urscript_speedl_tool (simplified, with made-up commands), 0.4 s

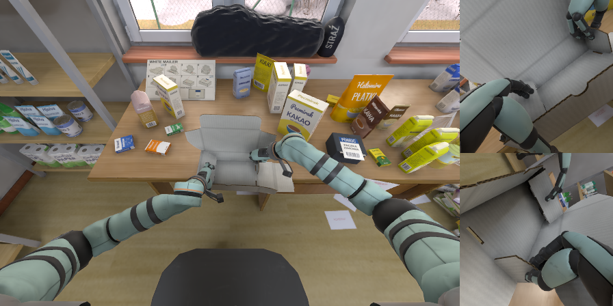R 111 584 394, 5 95 32, -98 -1 18, 0, tips 10 30 104, 18 38 104, 4 41 104. L -70 586 301, 17 98 14, 1 14 -99, 81, tips 13 17 100, 18 -95 100, 3 -97 101. Base. Head 0 48. Camera 1397, 0 80 60, 100 0 0

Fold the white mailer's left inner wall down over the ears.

right: speedl(in_tool([0.000, 0.001, 0.000, 0.00, 0.00, 0.00]), a=5)
right: rq_move(255)
right: set_thumb([0.000, 0.000, 0.000])
right: set_index([0.000, 0.000, 0.000])
right: set_middle([0.000, 0.000, 0.000])
left: speedl(in_tool([-0.036, -0.011, -0.010, -0.20, -0.06, 0.67]), a=5)
left: rq_move(0)
left: set_thumb([0.000, -0.011, 0.006])
left: set_index([0.000, 0.008, 0.006])
left: set_middle([0.003, 0.009, 0.006])
set_base([0.000, 0.000, 0.000])
set_head([0.00, 0.00])
